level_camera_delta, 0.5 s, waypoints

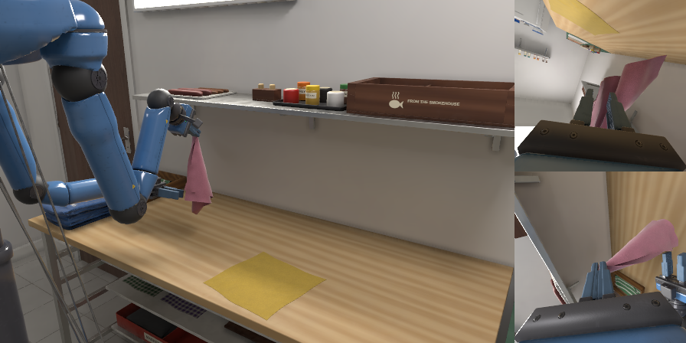R -216 298 1395, 32 58 75, -29 81 -50, 2. L -293 522 1394, 95 10 -28, 26 19 95, 27. Base. Camera 724, -1 30 95, 100 2 0

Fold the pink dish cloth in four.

R500500500500500500499 L521504492 B500500500
